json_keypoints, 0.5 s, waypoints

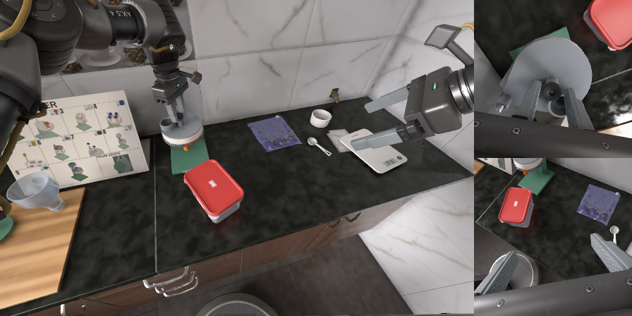R 427 -261 368, 41 49 -77, 83 -55 9, 110. L 667 186 221, -1 0 -100, -93 37 1, 37. Base. Camera 128 -1 610, 66 -1 -75, -1 -100 0
{"right": {"points": [377.8, -319.8, 460.2, 373.0, -225.1, 362.0, 481.1, -296.3, 374.1]}, "left": {"points": [667.7, 185.3, 340.6, 640.7, 196.2, 220.8, 693.3, 175.3, 220.4]}, "base": [0.0, 0.0, 0.000]}

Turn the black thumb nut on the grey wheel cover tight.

{"right": {"points": [377.3, -319.7, 459.9, 372.5, -225.0, 361.7, 480.5, -296.3, 373.8]}, "left": {"points": [667.7, 185.8, 340.6, 643.9, 169.4, 220.7, 690.1, 202.1, 220.4]}}
